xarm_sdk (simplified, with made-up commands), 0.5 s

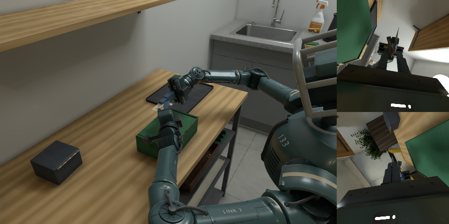R 559 -49 1053, 26 95 -20, -24 -14 -96, 0. L 519 -18 1057, 48 -88 2, 23 14 96, 24. Base. Camera 160 676 1558, 38 -74 -55, -89 -46 0
right.set_servo_cartesian([558.9, -48.6, 1052.7, -101.9, 10.7, -17.4])
right.set_gripper_position(2)
left.set_servo_cartesian([519.4, -18.0, 1057.0, 89.0, 15.5, 28.2])
left.set_gripper_position(183)
base.move(0.0, 0.0, 0.0)

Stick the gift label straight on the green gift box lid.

right.set_servo_cartesian([559.1, -48.6, 1052.7, -101.8, 10.7, -17.4])
right.set_gripper_position(16)
left.set_servo_cartesian([513.6, -15.0, 1058.1, 89.7, 15.4, 30.3])
left.set_gripper_position(362)
base.move(-0.1, 0.0, 0.0)
